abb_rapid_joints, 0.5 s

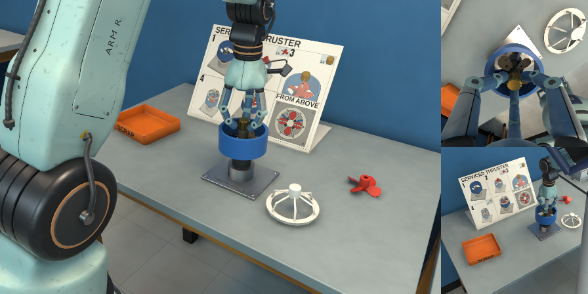R joints -22 13 105 -5 52 168, 410 166 152, 1 0 -100, -80 -60 -1, 26, tips 0 -21 147, 18 11 147, -19 11 147. Torso joints 188. Base. Camera -88 -391 521, 53 68 -51, 80 -60 2
MoveAbsJ [-22.0,12.6,105.1,-5.1,52.2,167.9], vmax, fine, tool0;
g_MoveTo 26.4;
Set_thumb [0.0,-20.7,146.6];
Set_index [18.3,10.7,147.0];
Set_middle [-19.0,10.6,146.7];
Set_torso [188.1];
Set_base [0.0,0.0,0.0];

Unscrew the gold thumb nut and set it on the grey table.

MoveAbsJ [-22.0,12.6,105.0,-5.1,52.2,167.8], vmax, fine, tool0;
g_MoveTo 5.0;
Set_thumb [0.0,-8.0,141.7];
Set_index [1.9,1.0,138.9];
Set_middle [-3.5,2.2,139.4];
